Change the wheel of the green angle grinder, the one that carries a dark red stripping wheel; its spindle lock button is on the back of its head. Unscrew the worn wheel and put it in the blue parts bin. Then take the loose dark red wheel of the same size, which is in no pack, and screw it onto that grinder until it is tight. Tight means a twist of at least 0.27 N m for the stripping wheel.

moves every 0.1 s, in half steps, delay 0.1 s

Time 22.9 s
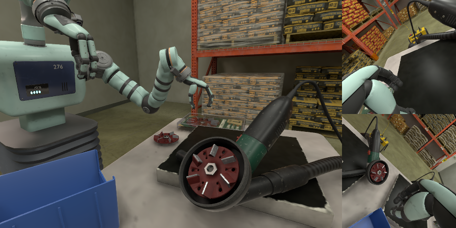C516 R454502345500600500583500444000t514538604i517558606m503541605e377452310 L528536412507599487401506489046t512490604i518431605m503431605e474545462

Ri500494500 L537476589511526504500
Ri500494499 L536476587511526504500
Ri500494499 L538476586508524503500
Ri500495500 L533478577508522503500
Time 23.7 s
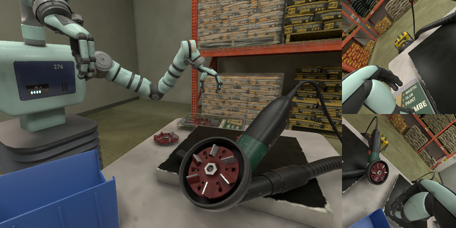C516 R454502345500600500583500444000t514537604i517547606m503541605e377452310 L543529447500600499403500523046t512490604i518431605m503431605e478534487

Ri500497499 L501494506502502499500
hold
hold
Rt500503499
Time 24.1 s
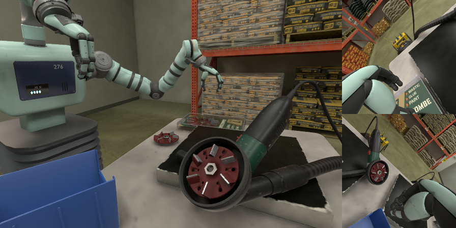C516 R454502345500600500583500444000t513537604i518546606m503541605e377452310 L544528449500600500403500526046t512490604i518431605m503431605e478533489

hold
R496496500
R494494501 L495496498
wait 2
L497498499
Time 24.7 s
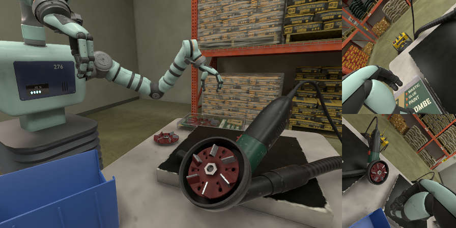C516 R454502345500600500583500444000t513537604i518546606m503541605e376452310 L544528449500600500403500526046t512490604i518431605m503431605e478533489

hold
L497496499
hold
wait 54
R497500504504502500500
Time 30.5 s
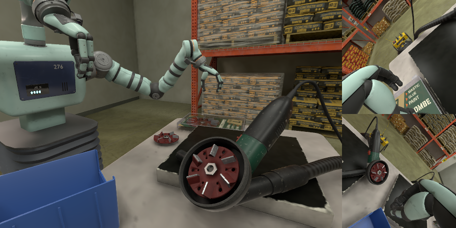C516 R454502345500600500583500444000t513537604i518546606m503541605e376452310 L544528449500600500403500526046t512490604i518431605m503431605e478533488

R500506513515504499500
R503512528529508499500e510512497
R506518544542514499500e513512498
R509518560557520503500e516518497
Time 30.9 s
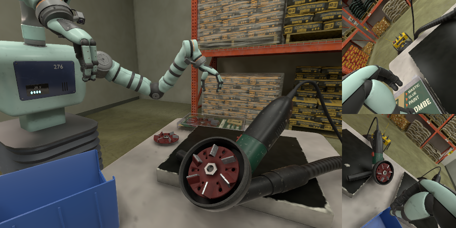C516 R454504349500599511581507441000t513537604i518546606m503541605e377453309 L544528449500600500403500526046t512490604i518431605m503431605e478533488

R512516574572528505500e521530492
R515508584585538509500e522538489
R520494590599546516500e523544489
R529476591610556524500e523546489
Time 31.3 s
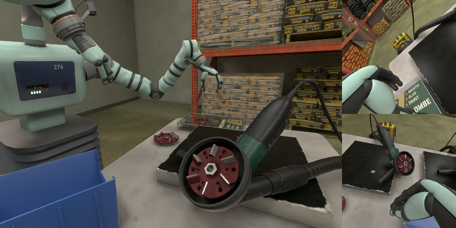C516 R458507369505575566563549439000t513537604i518546606m503541605e381458308 L544528449500600500403500526046t512490604i518431605m503431605e478533488

R538456582622566536500e525552488
R549442563630574547500e522562487
R565434533638578559500e521566488
R578432500644580572500e520568490
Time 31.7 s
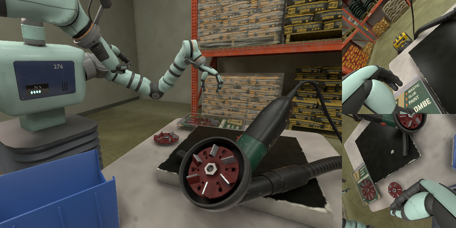C516 R469495386539502592517598490000t513537604i518546606m503541605e386469306 L544528449500600500403500526046t512490604i518431605m503431605e478533488

R589438467652580583500e522572494
R593452441657576588500
R595472413660570590500
R590494389664564589500
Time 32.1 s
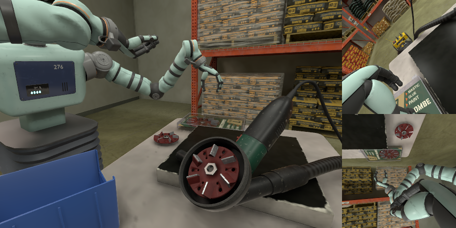C516 R489483378587469538488560579000t513537604i518546606m503541605e391482305 L544528449500600500403500526046t512490604i518431605m503431605e478533488

R578524377664560584500
R561554379659556578500
R544580389652550573500
R527594404642548566500e506568513
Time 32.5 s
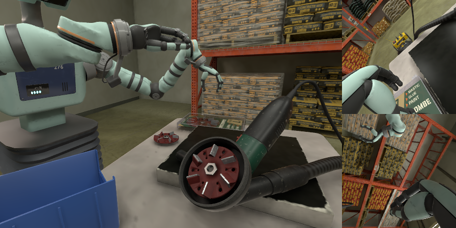C516 R507490351595526484527449581000t513537604i518546606m503541605e394498306 L544528449500600500403500526046t512490604i518431605m503431605e478533488

R510598421629544559500e502558513
R499596440612540552500
R493588459595536544500
R489574472578530537500
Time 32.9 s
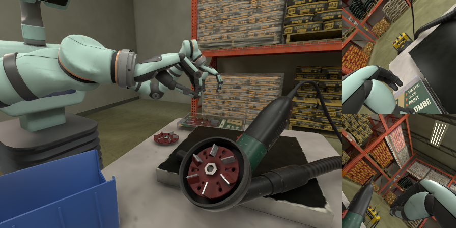C516 R510515334566574513575435489000t513537604i518546606m503541605e394510308 L544528449500600500403500526046t512490604i518431605m503431605e478533488

R488556481561524528500
R488538490541518520500
R491520495521510512500
R495504498
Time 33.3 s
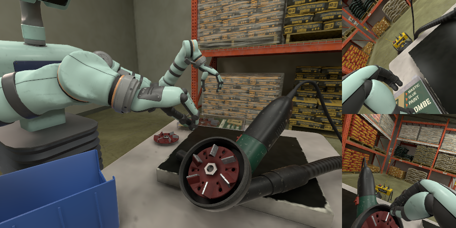C516 R508527331556576533581461456000t513537604i518546606m503541605e393517310 L544528449500600500403500526046t512490604i518431605m503431605e478533488

R497498499503500501500
R497496499500500500500
hold
hold
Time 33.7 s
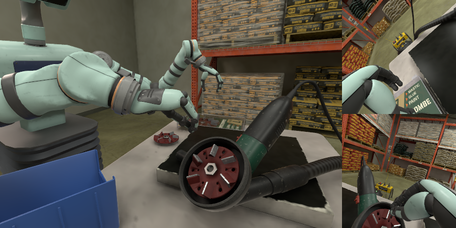C516 R508528331554576535581464453000t513537604i518546606m503541605e393517310 L544528449500600500403500526046t512490604i518431605m503431605e478533488

hold
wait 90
R503506505
R512516510
R520526513499498498500
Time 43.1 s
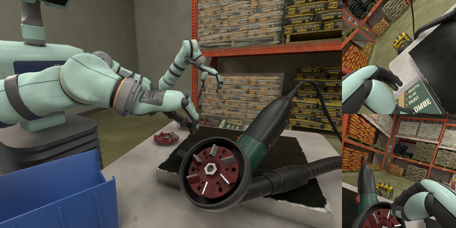C516 R509529331555576535581464453000t513537604i518546606m503541605e394517311 L544528449500600500403500526046t512490604i518431605m503431605e478533488

R524530517
R528534520499498498500
R528536520
R523530515
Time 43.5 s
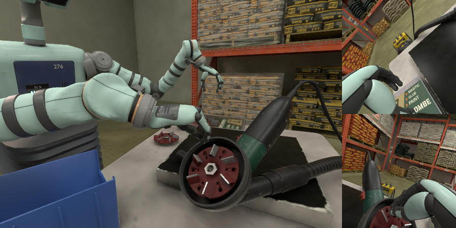C516 R515537335555576536581463455000t513537604i518546606m503541605e398520316 L544528449500600500403500526046t512490604i518431605m503431605e478533488

R515520513499500498500
R508512507
R503506505
R502504504
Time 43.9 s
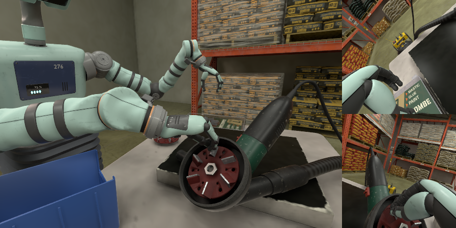C516 R519542338555576536581462455000t513537604i518546606m503541605e402522321 L544528449500600500403500526046t512490604i518431605m503431605e478533488

R503506505
Rt501514494i499490496m501496498
Rt503526486i498483491m501492495
Rt504533479i498477487m501489493
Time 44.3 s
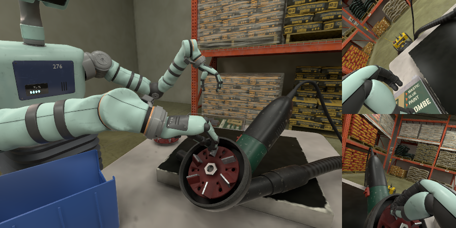C516 R519542338556575535581462455000t513539604i518545606m504540605e403522321 L544528449500600500403500526046t512490604i518431605m503431605e478533488

Rt506536475i497474484m500488492
Rt506535473i496474483m500488492
R504510509t506531477i497475485m501489493
R505514511t506528479i497477486m501490493
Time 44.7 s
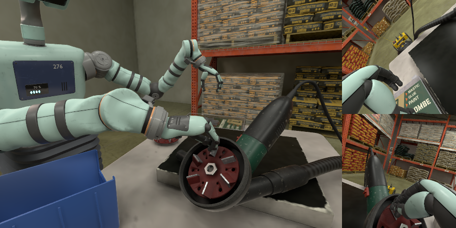C516 R519542337556575535580462455000t512546601i518543605m504539604e403522321 L544528449500600500403500526046t512490604i518431605m503431605e478533488

R502518513499498503500
R496520515t506525481m501490494
R493520517t505519486i498481489m500496498
R490520516t504511492i499488493m500499500
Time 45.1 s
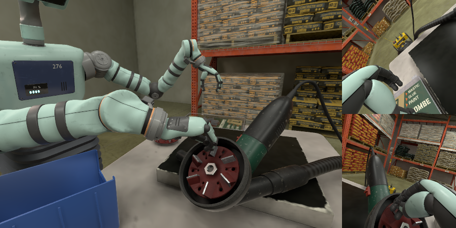C516 R519542338556575535581461455000t512552598i518540603m504534600e403523322 L544528449500600500403500526046t512490604i518431605m503431605e478533488

R486522516t502505498i500493496m499502501
R483524515t500497502i501498498m499504502
R482524513t500490506i501504501m499507503
R483524511t499488506i500507502m499506503
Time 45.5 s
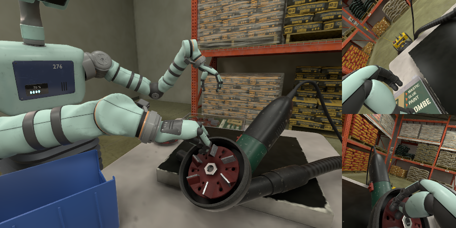C516 R515545339555575535581462455000t512551599i520539601m503536601e400526321 L544528449500600500403500526046t512490604i518431605m503431605e478533488

R485528505
R487530502t498489504
R490528503
R494526501t500504496i498490497m500499500
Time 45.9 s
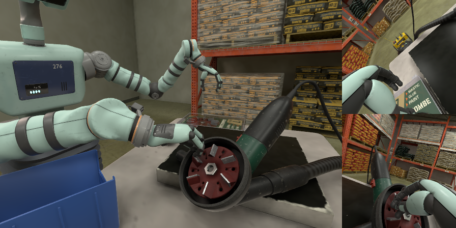C516 R512547340556575535581461455000t512550601i520546603m503537602e397529320 L544528449500600500403500526046t512490604i518431605m503431605e478533488

R496522502t503518485i497480491m500494497
R500518504t505523479i496477488m501492495
Rt505521481m500492495
Rt504520483i499482490m500495497
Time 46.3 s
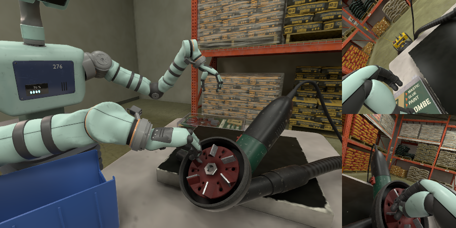C516 R511548339555575536581462455000t512554597i517538600m504533599e396530319 L544528449500600500403500526046t512490604i518431605m503431605e478533488

hold
R495504503i499484491
R491500500t507519484i499483491
R487490497t506517487i500486491m500498499
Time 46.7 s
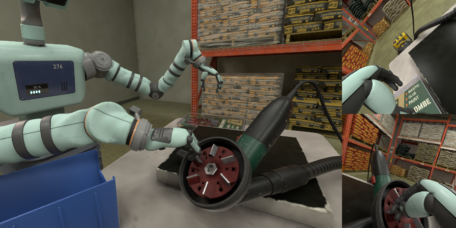C516 R511548339555576536581462455000t511555596i517536600m504532599e395530319 L544528449500600500403500526046t512490604i518431605m503431605e478533488

R483482493t504511493i500490493m499500500
R480476492t502505498i501494495m498503501
R482478491t500498503i502499498m498506502
Rt500491506i504504501m497509504
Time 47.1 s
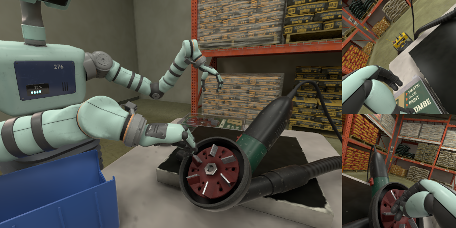C516 R508545338555576535581462456000t509554597i516537600m505532598e393529316 L544528449500600500403500526046t512490604i518431605m503431605e478533488

Rt501484508i505507502m496510505
R497498499i502506501 L498498501
Rt498488504
R495496498t498490503m499503501
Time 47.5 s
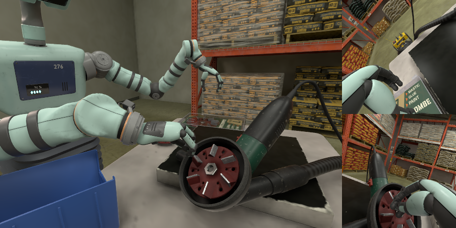C516 R508544337555576535581462456000t512548601i520542601m502539602e392529315 L544528449500600500403500526046t512490604i518431605m503431605e478533488

R493490495503504501500
R494486487506510504500
R498490483512516507500
R503494483516522510500i501503501e515496508
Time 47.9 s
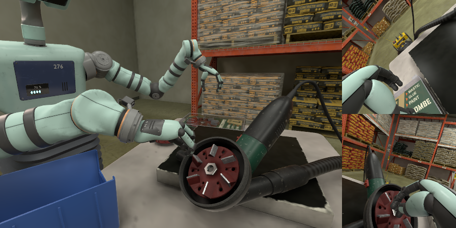C516 R507543335555576535580466450000t512548601i520542600m502539601e392529315 L544528449500600500403500526046t512490604i518431605m503431605e478533489

R505496484517524512500
R507498483517524512500m500503501
R507498483516524510500t497491503i501503501
R507498483516524510500
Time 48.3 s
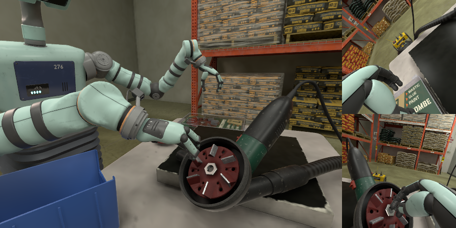C516 R509543332554576536573478435000t512548601i520543600m503539601e395528317 L544528449500600500403500526046t512490604i518431605m503431605e478533489

R505498484516524510500i502502501
R505498484516522510500
R506498486515520508500
R505498488512518507500t496491503i501502501
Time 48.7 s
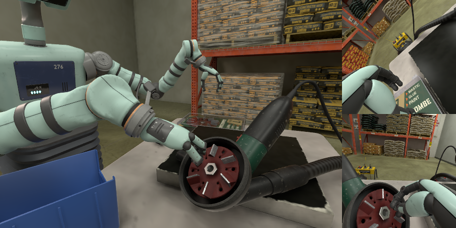C516 R511543328555576536561492421000t512548601i521543601m503540601e399527321 L544528449500600500403500526046t512490604i518431605m503431605e478533489

R502498490510514506500
R501496493506510504500
hold
hold
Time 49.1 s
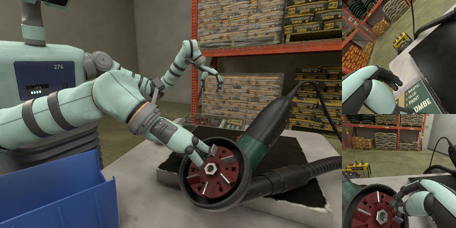C516 R512543326555575536553502415000t512547602i522543601m503540601e402526323 L544528449500600500403500526046t512490604i518431605m503431605e478533489

hold
Rt496490503i501504501m500502500
Rt496477505i502516503m499511502
Rt495449502i503538501m497534503
Rt495434493i502553492m498558496
Rt498445488i499549486m500559486
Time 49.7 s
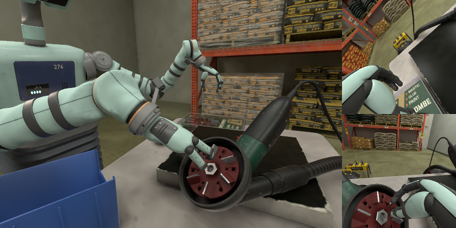C516 R512543326555575535552502415017t510527607i524560604m502552603e402526323 L544528449500600500403500526046t512490604i518431605m503431605e478533489

Rt501464486i497529489m503539485
Rt502482489i497515491m503518490
Ri496506496
Rt501490492m501502499
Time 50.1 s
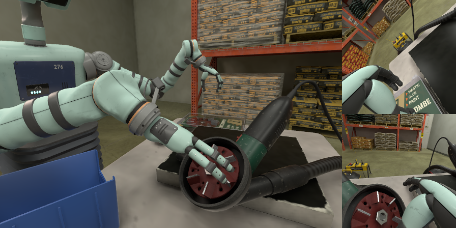C516 R512543326555575535552502415081t509479599i523606592m502608592e402526323 L544528449500600500403500526046t512490604i518431605m503431605e478533489

Rt503495495i497501499m500501500
Rt501497497i498500500
R499502503t501502502i499495504m500495505
R505510506497502499500
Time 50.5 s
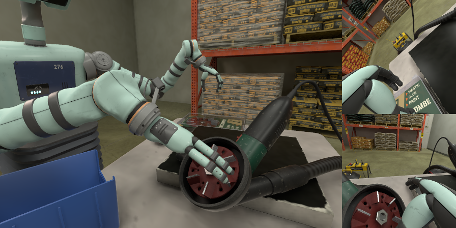C516 R512543326555575535552502415081t512469591i519610589m503611590e402526323 L544528449500600500403500526046t512490604i518431605m503431605e478533489

R509516509497504499500
R512518510t501503501i499496504m500495504
R511516508i499496503
R508514507t501503501
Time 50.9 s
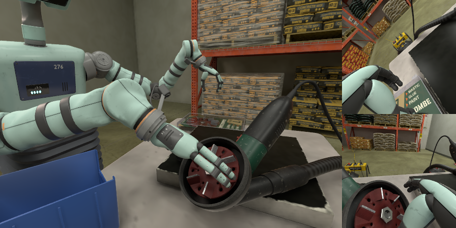C516 R515548328556576534551501414081t512473594i518605594m503604596e404527326 L544528449500600500403500526046t512490604i518431605m503431605e478533489

R506512508t500503502
R505510506t500501500i500498501m500499500
R504508505t500508504i500492504m500495501
R504504505t500501501i500501500m500499500
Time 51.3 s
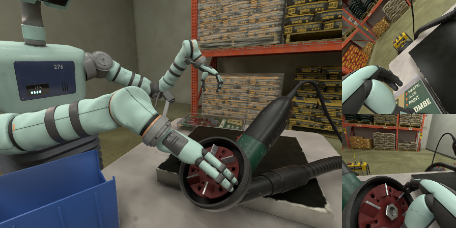C516 R517551329556576534551501414081t513476595i518602596m503602597e406527328 L544528449500600500403500526046t512490604i518431605m503431605e478533489

R504504503t500503502i500499500m500499501
R504506503
R502504504t500505503i500498501m500499501
L499498498
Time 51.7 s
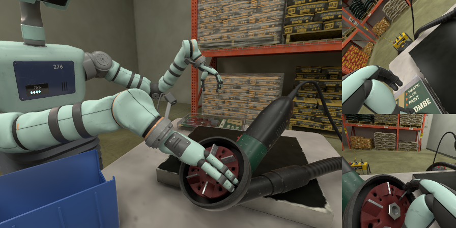C516 R518552330556576534551501414081t513476595i518600596m503600598e407527330 L544528449500600500403500526046t512490604i518431605m503431605e478533488

Ri500497502
hold
Rt499504502
Ri500498501
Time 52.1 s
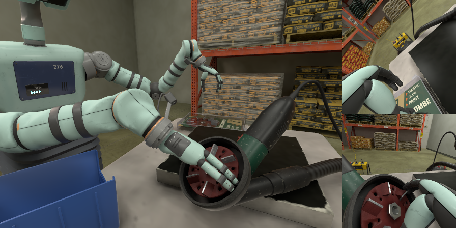C516 R518552330556576534551501414081t513476596i518601597m503600598e407527330 L544528449500600500403500526046t512490604i518431605m503431605e478533488

Rt499502501i500499501
Rt499501500
Rt499503502i500497502
hold
hold
Ri500497501
Rm500499501
Rt498503501
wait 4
R499502498497500499500t498504502i500496502m501498500
R499502498496498497500t498505502i500495502
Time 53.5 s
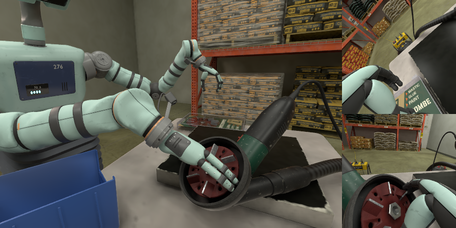C516 R518552330556576534551501414081t513477596i518601597m503600599e407527330 L544528449500600500403500526046t512490604i518431605m503431605e478533488

R499500498493494495500t498506503i500494503
R499500498490490494500t497507504m500497501
R499500498485484492500t496508504i501494503
R499502498481478489500t494509504i501493503
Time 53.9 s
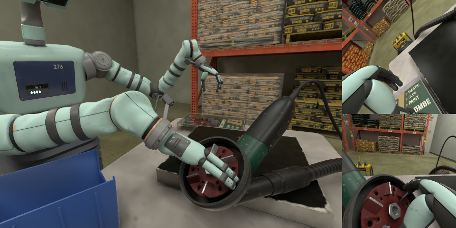C516 R518552330556575534555497417081t516477596i517600597m503600599e406527329 L544528449500600500403500526046t512490604i518431605m503431605e478533488

R499502498480474487500t493511504m501497501
R499502498479474488500t491511505i501492503
R499502498479474488500t489512505m502496501
R498502496478472486500t488513505i502491503e493488481
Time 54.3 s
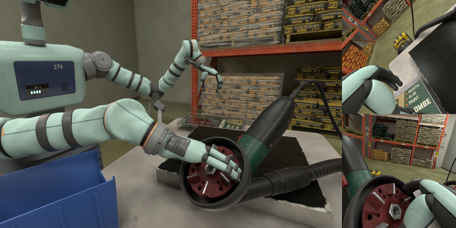C516 R518551331556576534569480431081t517477596i517599597m503599599e404527326 L544528449500600500403500526046t512490604i518431605m503431605e478533488

R499502498478472486500t489514505i502491504m502495501
R499502498480472486500t489515505
R499502498480474487500t491516506i500490504m501494502
R498502496483478488500t494516506i500489504m500493502
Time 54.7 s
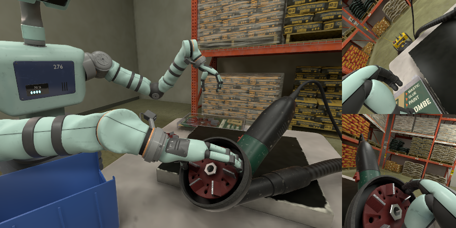C516 R518551331556576534579465450081t512478597i519599598m505600599e402524321 L544528449500600500403500526046t512490604i518431605m503431605e478533488

R500502496489486492500t497517506i499488504
Rt500518507i498487505m499492502
hold
Rt500520507i498486505m498491502
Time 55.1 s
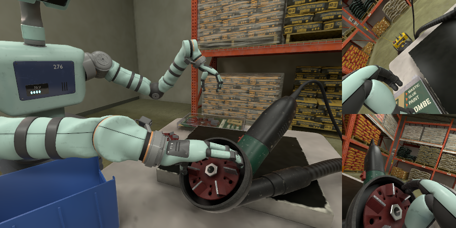C516 R518551330555576534582459459081t510478597i520599598m505600599e402521319 L544528449500600500403500526046t512490604i518431605m503431605e478533488

Rt501521508
R499502498497500499500t501516506i498489504m499493502
R498500501493492495500t499505503i500496502m500498501
R497500499488486490500t498500500i500501500m501501500
R496498495492490493500t497499499i501501499m501502499
